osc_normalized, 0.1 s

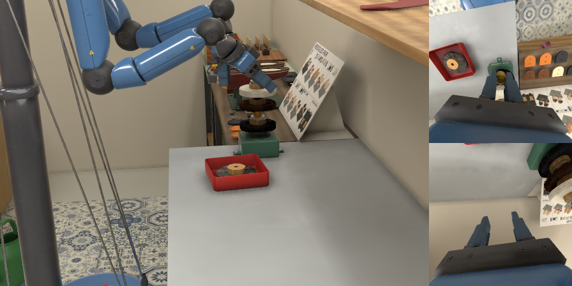R 550 -296 277, 71 3 -71, -3 100 0, 48. L 501 -54 239, 0 0 -100, 52 85 0, 21. Base. Camera -56 -1913 682, 25 91 -32, 96 -28 -4

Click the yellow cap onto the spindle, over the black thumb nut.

[0.000, 0.000, 0.000, 0.000, 0.000, 0.000, -0.02, 0.088, -0.029, 0.102, 0.003, -0.016, 0.007, 1.00, 0.000, 0.000, 0.000]
